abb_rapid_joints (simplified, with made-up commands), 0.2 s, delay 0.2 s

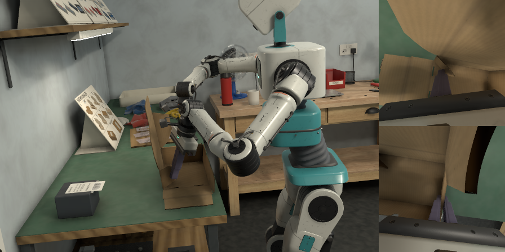R joints 89 24 -99 100 -92 81 -114, 432 -65 46, 0 0 -100, 17 -98 0, 9. L joints 44 42 -51 120 -132 93 -92, 465 167 42, 34 -11 -93, 44 -86 26, 0. Torso joints 376. Base. Camera 220 1477 568, 13 -96 -26, -99 -11 -8
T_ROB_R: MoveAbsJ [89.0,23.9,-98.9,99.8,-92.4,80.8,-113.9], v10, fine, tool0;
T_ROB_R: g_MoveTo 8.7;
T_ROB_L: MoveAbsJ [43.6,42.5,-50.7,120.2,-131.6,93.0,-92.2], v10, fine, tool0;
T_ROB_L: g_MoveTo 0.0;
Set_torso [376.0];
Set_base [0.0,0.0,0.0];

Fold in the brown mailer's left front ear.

T_ROB_R: MoveAbsJ [89.1,23.8,-98.9,99.7,-92.4,81.0,-114.1], v10, fine, tool0;
T_ROB_R: g_MoveTo 0.0;
T_ROB_L: MoveAbsJ [34.0,58.5,-35.0,124.4,-109.3,86.6,-81.1], v400, fine, tool0;
Set_base [-0.2,0.0,0.0];
